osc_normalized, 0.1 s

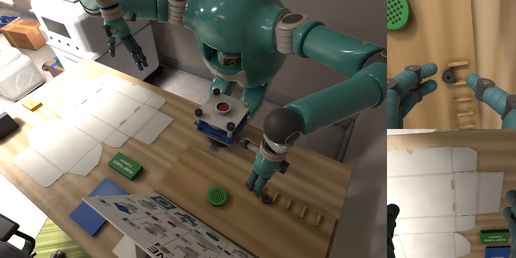R 439 -220 957, 0 0 -100, 0 100 0, 126, tips 0 -75 146, 12 74 147, -12 74 147. L 553 350 816, 0 0 -100, -98 20 0, 35, tips 0 27 145, 12 -25 147, -12 -26 147. Base. Camera 882 392 1406, -51 -40 -77, -55 83 -7

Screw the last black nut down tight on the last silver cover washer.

[0.000, 0.000, 0.000, 0.000, 0.000, 0.000, -1.00, 0.000, 0.000, 0.000, 0.000, 0.000, 0.000, 0.000, 0.000, 0.000, 0.012, 0.043, -0.038, 0.001, 0.001, 0.109, 0.45, 0.000, 0.000, 0.000, 0.000, 0.000, 0.000, 0.000, 0.000, 0.000, 0.000, 0.000, 0.000]
